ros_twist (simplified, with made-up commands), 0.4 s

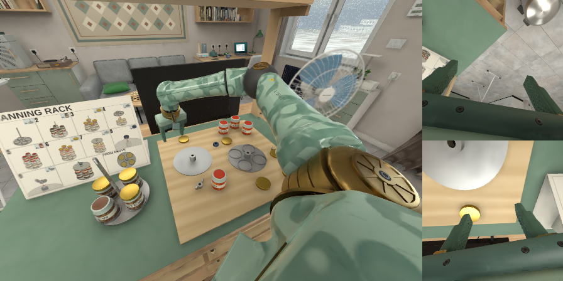R 608 -361 105, 21 -6 -98, 26 96 0, 72. L 443 315 309, 43 -1 -90, -1 100 -1, 110. Base. Head -52 39. Camera 161 -67 488, 48 -61 -63, -78 -62 0

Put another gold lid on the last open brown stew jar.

right_twist: {linear: {x: 0.066, y: -0.168, z: -0.011}, angular: {x: 0.04, y: 0.11, z: -0.73}}
right_gripper: {position: 0.072}
left_twist: {linear: {x: 0.000, y: 0.000, z: 0.000}, angular: {x: 0.00, y: 0.00, z: 0.00}}
left_gripper: {position: 0.110}
cmd_vel: {linear: {x: 0.000, y: 0.000}, angular: {z: 0.000}}
head: {pan: 0.00, tilt: 0.00}
